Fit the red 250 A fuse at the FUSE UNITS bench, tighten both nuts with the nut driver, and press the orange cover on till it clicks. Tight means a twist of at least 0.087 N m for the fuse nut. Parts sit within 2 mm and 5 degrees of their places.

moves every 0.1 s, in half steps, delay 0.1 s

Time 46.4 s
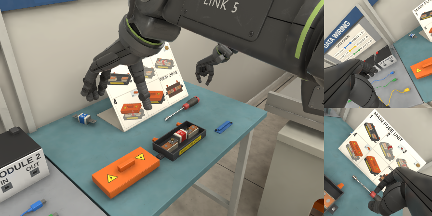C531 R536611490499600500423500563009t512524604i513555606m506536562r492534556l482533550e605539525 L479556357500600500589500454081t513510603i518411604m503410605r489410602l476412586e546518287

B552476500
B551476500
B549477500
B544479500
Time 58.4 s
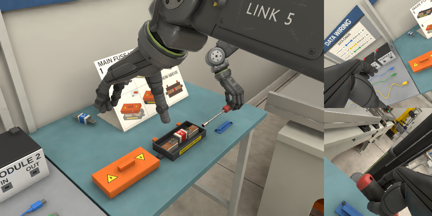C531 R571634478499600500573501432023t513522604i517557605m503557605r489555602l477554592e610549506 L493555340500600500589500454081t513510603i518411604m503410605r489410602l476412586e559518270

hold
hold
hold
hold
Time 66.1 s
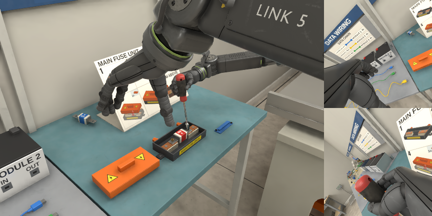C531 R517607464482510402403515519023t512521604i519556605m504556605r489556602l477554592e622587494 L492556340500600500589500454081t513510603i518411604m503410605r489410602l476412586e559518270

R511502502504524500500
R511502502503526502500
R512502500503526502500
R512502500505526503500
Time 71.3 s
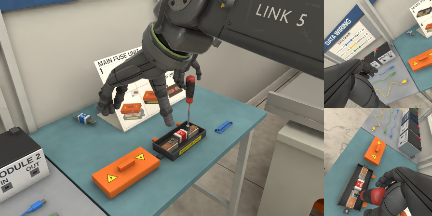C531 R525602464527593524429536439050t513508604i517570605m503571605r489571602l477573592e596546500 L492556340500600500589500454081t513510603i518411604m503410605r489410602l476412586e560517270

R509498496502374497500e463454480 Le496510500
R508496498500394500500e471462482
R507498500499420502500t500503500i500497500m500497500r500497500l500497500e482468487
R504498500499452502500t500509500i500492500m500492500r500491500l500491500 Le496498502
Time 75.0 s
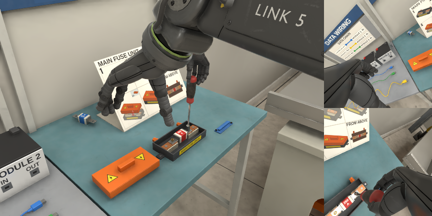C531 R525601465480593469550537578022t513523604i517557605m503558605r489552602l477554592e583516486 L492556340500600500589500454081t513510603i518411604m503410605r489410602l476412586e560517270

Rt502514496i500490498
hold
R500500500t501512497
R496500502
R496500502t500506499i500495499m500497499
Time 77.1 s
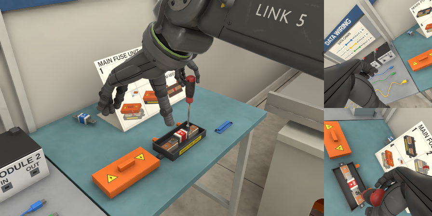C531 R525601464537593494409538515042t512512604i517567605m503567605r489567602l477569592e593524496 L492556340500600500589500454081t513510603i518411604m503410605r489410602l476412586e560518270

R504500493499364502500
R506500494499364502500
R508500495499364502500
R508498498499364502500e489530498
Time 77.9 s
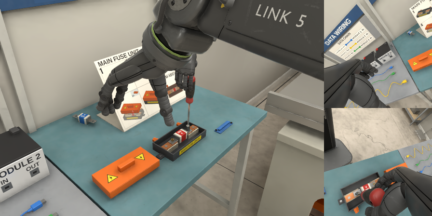C531 R525601464503593537492538408042t512512604i517567605m503567605r489567602l477569592e589533495 L492556340500600500589500454081t513510603i518411604m503410605r489410602l476412586e560518270

R511500502499362502500e467476473
R510498503500364500500e466462468
R509498505502364501500e470454465
R506498506502378501500e476460469
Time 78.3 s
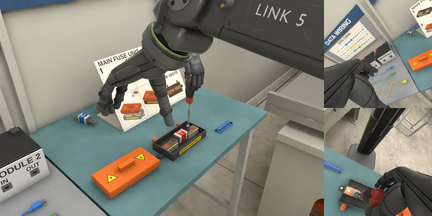C531 R525602464474593527562537431042t512512604i517567605m503567605r489567602l477569592e585527491 L492556340500600500589500454081t513510603i518411604m503410605r489410602l476412586e560517270

R506498506502404501500e481466474
R504498505500436500500t500506500i500495500m500495500r500495500l500496500e486476480
R504500505500462500500m500490500l500490500
R502500504500480500500i500495500m500495500r500495500
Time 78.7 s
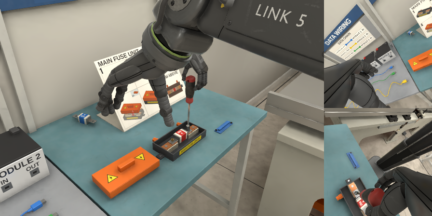C531 R525602464464593513587538467034t512516604i517563606m503562605r489563602l477564592e583523487 L492556340500600500589500454081t513510603i518411604m503410605r489410602l476412586e560518270

Rt500504500i500494500m500495500r500495500l500496500
R503498499500510500500t500499500i500499500m500499500r500494500l500497500
R504498498500534500500t501506499i500497499m500498500r500494500
R502498497500566500500t501513497i500494498m500498499e500496500
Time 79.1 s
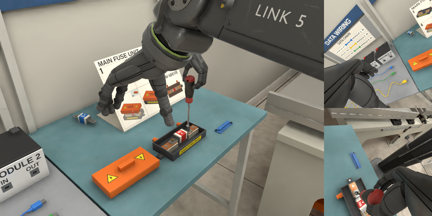C531 R525602464465593514585538464031t512517604i518561606m503559605r489557602l477558592e582523487 L492556340500600500589500454081t513510603i518411604m503410605r489410602l476412586e560518270

R500498496500598500500t501516496i500492498m500497499
R499498495500622500500t501515496i500491498m500495498e507492504
R498498496500632500500e515502514
R497498498500636500500t501515496i499489498m500493498r500499500l500498500e523512523
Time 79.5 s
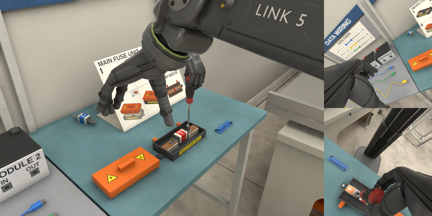C531 R525602464482593533545538419027t513521604i518561605m503560605r489555602l477557592e584522488 L492556340500600500589500454081t513510603i518411604m503410605r489410602l476412586e560517270

R496498500499636502500
R497498501499636502500e526506523
R496498502499636502500e525502520
R496498502499636502500e523498516
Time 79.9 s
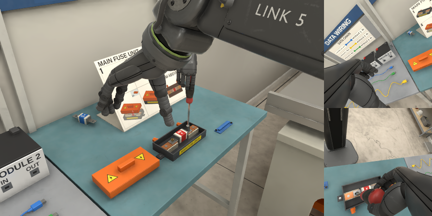C531 R525602464512593536472538412027t512520604i517560605m503559605r489554602l477556592e588523492 L492556340500600500589500454081t513510603i518411604m503410605r489410602l476412586e560517270

R495498504499636502500e519500514
R497498505500636500500e517496510
R499498506500636500500e514498508
R500498507500636500500e510500506
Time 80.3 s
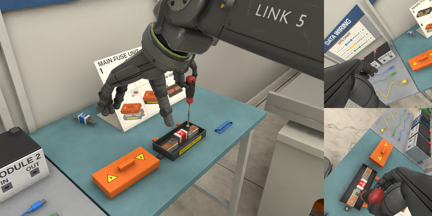C531 R524602464534593516416538461027t512520604i517560605m503559605r489554602l477556592e591522494 L492556340500600500589500454081t513510603i518411604m503410605r489410602l476412586e560518270

R500498507500636500500
R502498508500636500500
R505500508500636500500e491500495
R506498506500638500500e486502492
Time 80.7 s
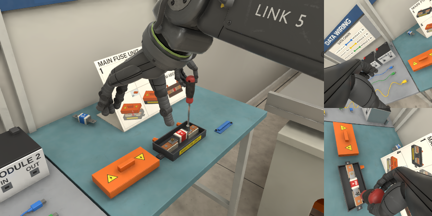C531 R524602464535593485414538534027t512520604i517560605m503559605r489554602l477556592e592521494 L492556340500600500589500454081t513510603i518411604m503410605r489410602l476412586e560518270

R508500507500638500500
R508500507500636500500
R509500505501636498500e472484473
R511498502499636497500e468482469
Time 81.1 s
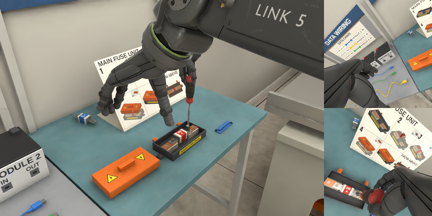C531 R524602465512593465467537587027t512520604i517560605m503559605r489554602l477556592e589520492 L492556341500600500589500454081t513510603i518411604m503410605r489410602l476412586e560518270

R512498500499638497500e470488472
R510500499498626499500e476496478
R508500498498602499500e477492477
R508498498498570499500e481486477
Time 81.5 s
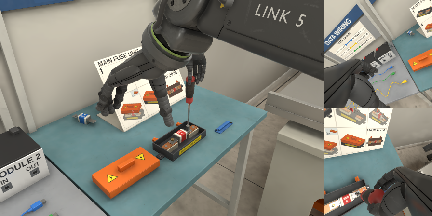C531 R525602465485593465535538586027t512520604i517560605m503559605r489554602l477556592e584518488 L492556340500600500589500454081t513510603i518411604m503410605r489410602l476412586e560518270

R507498500498538499500
hold
hold
hold
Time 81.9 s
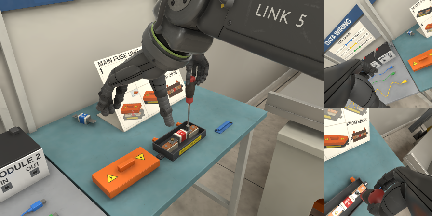C531 R525602465480593468549538578027t512520604i517560605m503559605r489554602l477556592e583517486 L492556340500600500589500454081t513510603i518411604m503410605r489410602l476412586e560518270

R502498501500496500500t502511498i500492499m501494499
R503498499500490500500t501504500i500497500m500498500
R502498501500474500500t500499500i500501500m500501500r500501500l500501500
R500498500499452502500t499499500m500502500r500502500l500502500
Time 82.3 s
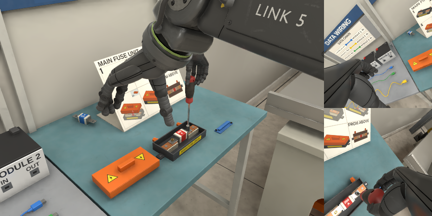C531 R525601465482593468544537582029t513519604i518561606m503560605r489554602l477556592e583516486 L492556340500600500589500454081t513510603i518411604m503410605r489410602l476412586e560518270

R497498501499416502500t499499500i500502500m500503500r500503500l500503500e512502512
R496498502499386502500t500498500i500502500m500503500r500503500l500503500
R497498501500366500500t500494500i500505500m500505500r500507500l500507500e521504520
R497500498500360500500r500510500l500510500e528522531
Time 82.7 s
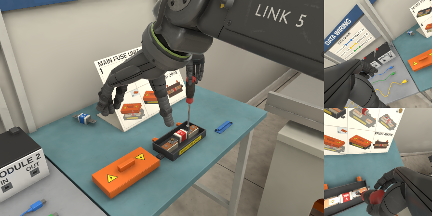C531 R524601465504593463490538592035t512516604i518564606m503564605r489558602l477560592e586517489 L492556340500600500589500454081t513510603i518411604m503410605r489410602l476412586e560518270

R498500496500358500500i500502500l500509500
R498500496499356502500
R499498495499356502500
R501498494499356502500e520526521
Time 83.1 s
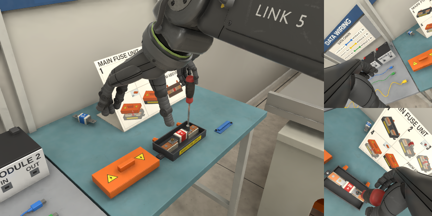C531 R524601464532593479423538552042t512512604i518566606m503566606r489567602l477569592e591522494 L492556340500600500589500454081t513510603i518411604m503410605r489410602l476412586e560518270

R503498495499358502500m501500500
R503498495499358502500
R504500493499358502500e501536510
R506500494499356502500e495532504
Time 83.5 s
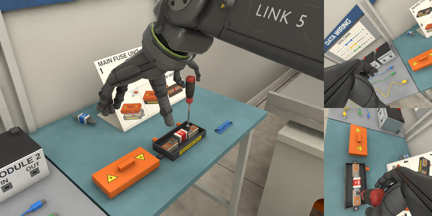C531 R525601464537592510411538475042t512512604i518566606m504566606r489567602l477569592e593527497 L492556340500600500589500454081t513510603i518411604m503410605r489410602l476412586e560518270

R508500495499356502500
R509500496499356502500
R511498497499356502500e482524491
R510498499500356500500e476514485
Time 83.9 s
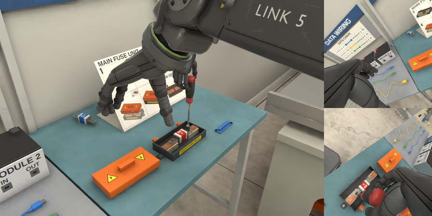C531 R525602464516593534461538416042t512512604i518566606m504566606r489567602l477569592e591533497 L492556340500600500589500454081t513510603i518411604m503410605r489410602l476412586e560518270

R510498499500356500500e470502480
R511500502500356500500e467478473
R510500503500356500500e467456466
R509498505500360500500e468452464
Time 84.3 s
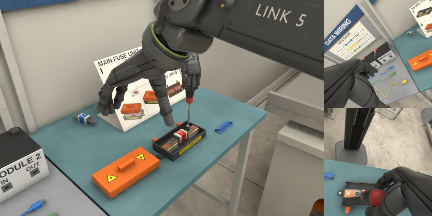C531 R525602464484593534539537416042t512512604i518566606m504566606r489567602l477569592e586530493 L492556341500600500589500454081t513510603i518411604m503410605r489410602l476412586e560517270

R508498507500384500500e474464470
R506498506500414500500t500503500i500497500m500497500r500497500l500499500e484478481
R504498505500446500500t500505500i500495500m500495500r500495500l500493500
R504498505500470500500i500494500m500495500l500490500
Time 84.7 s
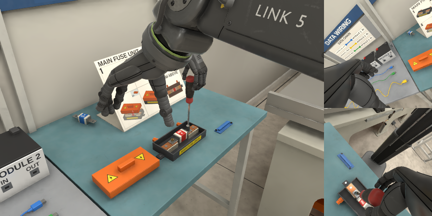C531 R525601464468593519579537452037t512514604i518564606m504564606r489564602l477567592e583525489 L492556340500600500589500454081t513510603i518411604m503410605r489410602l476412586e560517270

R503500502t500504500i500494500m500494500r500495500
R503500499502500501500t500504500i500495500m500495500r500495500l500497500
R501500498502524501500t500504500l500499500
R501498498500550500500t500504500
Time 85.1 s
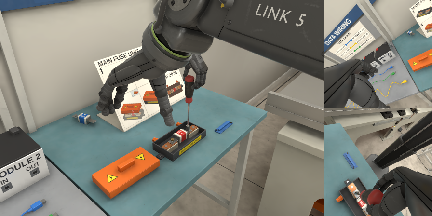C531 R525601464467593519580538453027t512519604i518558606m504558606r489558602l477559592e583525489 L492556340500600500589500454081t513510603i518411604m503410605r489410602l476412586e560517270

R501498498500588500500i500496499m500499499r500494500l500495500e505494503
R499498497500618500500t501509498i500492498m500497499r500494500l500494500
R498498496500636500500t502516496i499489497m500495498
R497498498500640500500
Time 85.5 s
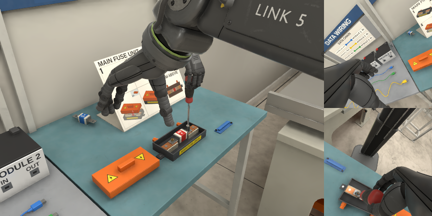C531 R525601464485593535537538415023t512521604i518557605m504557605r489552602l477554592e585524490 L492556340500600500589500454081t513510603i518411604m503410605r489410602l476412586e560517270

R496498500499642502500t502515496i499489497m500494498r500498500l500498500e523494516
R495498501499644502500t502514496m500493498e525496517
R496498502499644502500t502513496e528498519
R497498505499644502500t502511497i500490497m500494498e523500516
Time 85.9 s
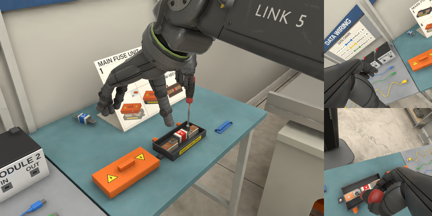C531 R525601464517593534460538417023t512522604i517557605m503557605r489551602l477552592e589523493 L492556340500600500589500454081t513510603i518411604m503410605r489410602l476412586e560518270

R496498507500644500500i500490498e519500514
R498498508500644500500t501511498m500495499e514496508
R499498506500644500500e508492502
R500500507502644501500e503500502
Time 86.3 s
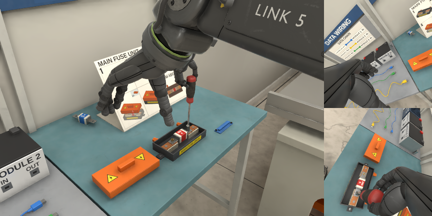C531 R525601464537593509410538477023t512521604i518557606m503557605r489550602l477552592e592522495 L492556340500600500589500454081t513510603i518411604m503410605r489410602l476412586e560518270

R502500508502644501500t501508498i499493498m500496499
R504500509500644500500t501506499i500494498m500497499
R506500509500644500500t501503499i500495498m500498499
R508498507501644498500i500496499e481498486
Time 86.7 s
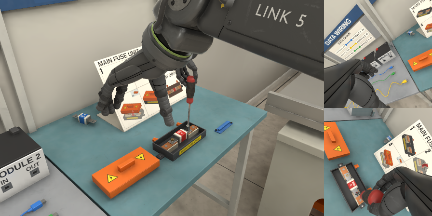C531 R524602464530593478424538553024t512520604i518557605m503557605r489550602l477552592e591521494 L492556340500600500589500454081t513510603i518411604m503410605r489410602l476412586e560518270

R509498505501644498500t501506499i499495499m500497499e475496480
R510498503501644498500t501511498i499493499e471492475
R511498502501644498500t502517496i499489497m501495499e470488472
R512498500501640498500e468486469
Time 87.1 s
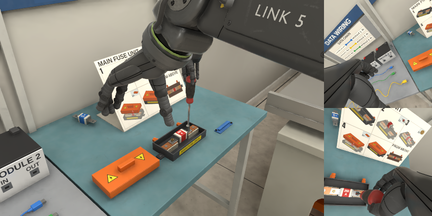C531 R524601465503593462492538592023t512521604i517557606m503557605r489550602l477552592e587520490 L492556341500600500589500454081t513510603i518411604m503410605r489410602l476412586e560518270

R512500500501620498500t502513497i500490498e472480469
R510500499498594499500t501510498i500491498m500495499e478484475
R505500499498558499500t501507498i500493498m500496499e486492484
Rt501505499i499494498m500497499
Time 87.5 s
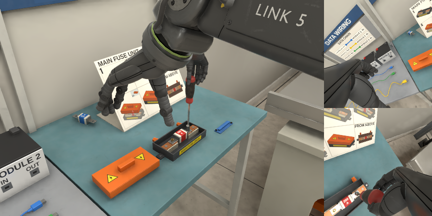C531 R525601465481593468547537580023t512521604i518557606m504557606r489550602l477552592e584517486 L492556340500600500589500454081t513510603i518411604m503410605r489410602l476412586e560517270

Rt501504499i499495498
Rt501505499
R504498500t501510498i500493499m500496499
Rt502516497i500490498m500495499
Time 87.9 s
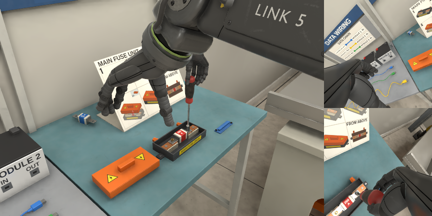C531 R525602465480593468550537578024t512520604i518556605m504557605r489550602l477552592e583517486 L492556340500600500589500454081t513510603i518411604m503410605r489410602l476412586e560517270

R504498500499498502500t501508498i500495499m500498499
R505498503499496502500t500499500i500500499m500499500
R503498502499484502500t500497500i499501500m500501500r500501500l500501500
R502498501500466500500t500497500i499501500m500502500r500502500l500502500
R498498499500438500500t500497500i500502500m500503500r500503500l500503500
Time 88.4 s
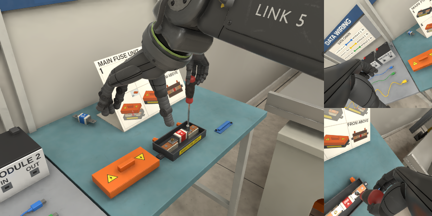C531 R525601465482593467545538581027t512519604i517558605m503557606r489551602l477553592e584517487 L492556340500600500589500454081t513510603i518411604m503410605r489410602l476412586e560517270

R497498498499406502500t500497500i500503500m500503500r500504500l500504500
R496498500499380502500t500494500i500507500m500508500r500511500l500511500e520502517
R497498501499368502500i500507500r500513500l500514500
R497500498502364501500e527520528
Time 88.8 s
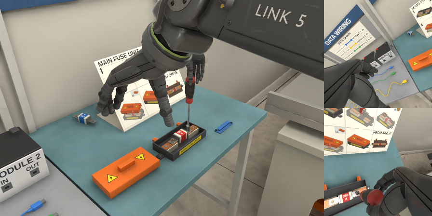C531 R525601464502593462493538592037t512514604i517563605m503564606r489559602l477561592e587517489 L492556340500600500589500454081t513510603i518411604m503410605r489410602l476412586e560518270

R498500496502364501500l500505499
R498500496499364502500r500502500
R500498496499364502500
R501498494499364502500
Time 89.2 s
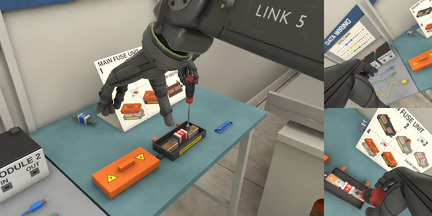C531 R524601464530593476428538558042t512512604i517566605m503567605r489567602l477569592e592522494 L492556340500600500589500454081t513510603i518411604m503410605r489410602l476412586e560518270

R503500495499364502500e512524514
R503500495499364502500
R504500493499366502500
R506498494501364503500
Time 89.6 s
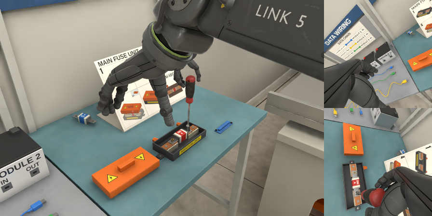C531 R525601464537593505408538486043t512512604i517567605m503567605r489567602l477569592e593527497 L492556340500600500589500454081t513510603i518411604m503410605r489410602l476412586e560518270

R508500495501364503500e492534502
R509500496499364502500e488528497
R511500497500364500500e482520491
R510498499500364500500e475520487
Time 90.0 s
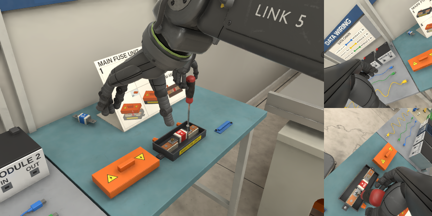C531 R525601464521593531447537424043t512512604i517567605m503567605r489567602l477569592e592532497 L492556341500600500589500454081t513510603i518411604m503410605r489410602l476412586e560518270

R510498499500362500500e474514484
R509500501500362500500e471492478
R510500503500364500500e468470471
R509498505500364500500e467454466
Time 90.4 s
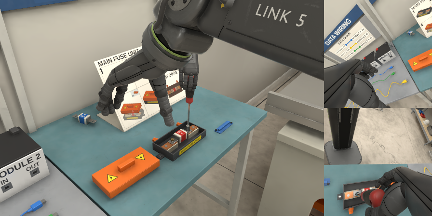C531 R525602464491593536521537410043t512512604i517567605m503567605r489567602l477569592e587531494 L492556340500600500589500454081t513510603i518411604m503410605r489410602l476412586e560518270

R509498505502364501500e470452465
R506498506502378501500e475458468
R506498506500404500500e481468474
R504498505500434500500t501506501i500495500m500495500r500495500l500494500e487480483
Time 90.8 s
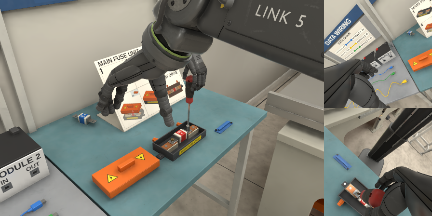C531 R525601464468593520578538450043t512512604i517567605m503567605r489567602l477569592e583524489 L492556340500600500589500454081t513510603i518411604m503410605r489410602l476412586e560518270

R504500505500462500500t501510501
R503498502500480500500t500505500i500495500m500495500r500495500l500495500
R503500502t500505500i500495500m500494500r500495500l500495500
R503500499500510500500t500501500i500499500m500499500r500494500l500495500
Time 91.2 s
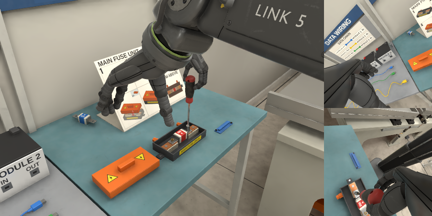C531 R525601464464593511588537470031t513518605i517562605m503561605r489562602l477563592e583523488 L492556340500600500589500454081t513510603i518411604m503410605r489410602l476412586e560518270

R503500499500534500500t501508498i500497499m500499499
R502498497500566500500t501514497i500495499m500499499e502498501
R500498496500600500500t502517495i500492498m500497498
R498498496500622500500t501514496i500491498m500496498e510488503
